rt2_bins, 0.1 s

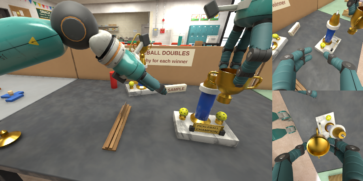R 450 -154 979, -1 0 -100, 97 -25 -1, 50, tips 0 -33 145, 12 33 146, -12 34 146. L 499 -1 914, 43 -64 -63, -83 -55 0, 30, tips 0 24 146, 12 -23 146, -12 -23 147. Base. Head 9 26. Camera 198 14 1049, 89 14 -44, 16 -99 0

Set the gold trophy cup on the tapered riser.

0 137 127 143 129 128 140 184 128 128 128 128 128 128 128 128 128 128 128 128 128 128 128 195 128 128 128 128 128 128 128 128 128 128 128 128 128 128
